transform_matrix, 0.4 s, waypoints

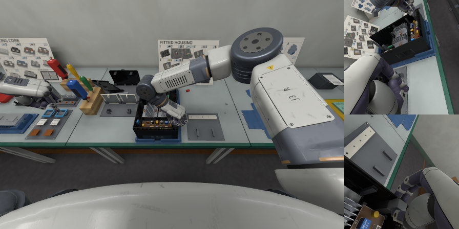R 415 -19 137, -24 -1 -97, -5 -100 2, 19, tips 15 29 124, 24 62 126, 6 64 125, -10 43 56, -22 42 51. L 391 429 276, 0 -1 -100, -35 94 -1, 0, tips 21 -44 80, 17 -48 125, 6 -43 74, -10 -40 66, -22 -38 60. Base. Head 0 54. Camera 123 0 616, 58 0 -81, 0 -100 0
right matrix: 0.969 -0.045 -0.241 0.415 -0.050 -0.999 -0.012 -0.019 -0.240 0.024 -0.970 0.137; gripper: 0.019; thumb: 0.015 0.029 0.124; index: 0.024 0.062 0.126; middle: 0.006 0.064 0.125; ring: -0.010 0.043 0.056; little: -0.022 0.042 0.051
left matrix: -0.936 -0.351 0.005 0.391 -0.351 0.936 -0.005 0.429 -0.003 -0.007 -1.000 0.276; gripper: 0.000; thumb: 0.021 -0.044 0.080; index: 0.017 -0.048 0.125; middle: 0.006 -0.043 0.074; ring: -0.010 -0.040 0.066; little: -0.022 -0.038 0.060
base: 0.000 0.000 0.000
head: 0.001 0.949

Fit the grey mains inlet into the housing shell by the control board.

right matrix: 0.970 -0.046 -0.241 0.415 -0.050 -0.999 -0.012 -0.019 -0.240 0.024 -0.971 0.136; gripper: 0.018; thumb: 0.015 0.028 0.124; index: 0.024 0.063 0.126; middle: 0.006 0.065 0.125; ring: -0.011 0.042 0.056
left middle: 0.006 -0.044 0.075; little: -0.022 -0.039 0.061
head: 0.001 0.948
